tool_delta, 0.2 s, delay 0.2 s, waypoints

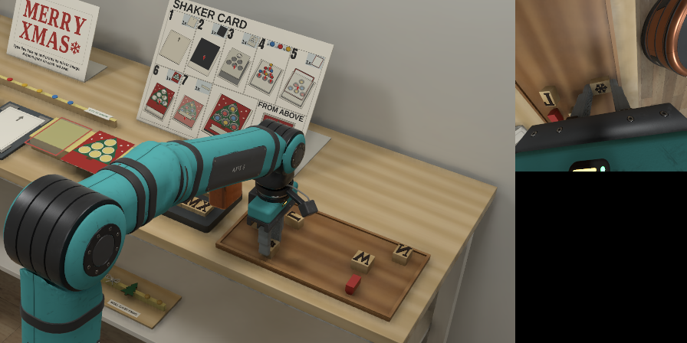R 70 1089 1245, 0 100 0, -51 0 -86, 33. Camera 1923, 2 59 80, 100 -4 0

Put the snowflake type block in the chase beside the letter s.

R496500470501500500491
